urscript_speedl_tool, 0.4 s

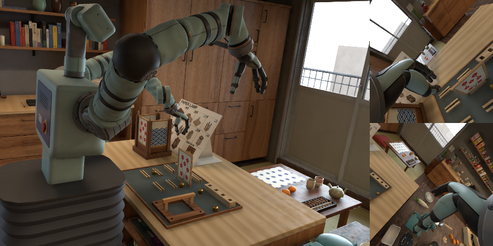R 183 139 895, 0 100 0, 85 0 53, 81, tips 13 -10 103, 18 89 104, 3 89 105. L 20 439 1418, 1 100 1, -85 1 -53, 17, tips 13 -25 104, 18 -54 105, 4 -55 105. Base. Camera 664, 2 27 96, 100 -8 0

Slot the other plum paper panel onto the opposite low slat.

speedl(in_tool([-0.001, 0.000, 0.000, 0.00, 0.00, 0.00]), a=5) # right
rq_move(0) # right
set_thumb([0.000, 0.000, 0.000]) # right
set_index([0.000, 0.000, 0.000]) # right
set_middle([0.000, 0.000, 0.000]) # right
speedl(in_tool([0.134, 0.014, 0.078, 0.01, 0.01, -0.01]), a=5) # left
rq_move(201) # left
set_thumb([0.000, 0.000, 0.000]) # left
set_index([0.000, 0.000, 0.000]) # left
set_middle([0.000, 0.000, 0.000]) # left
set_base([0.000, 0.000, 0.000])
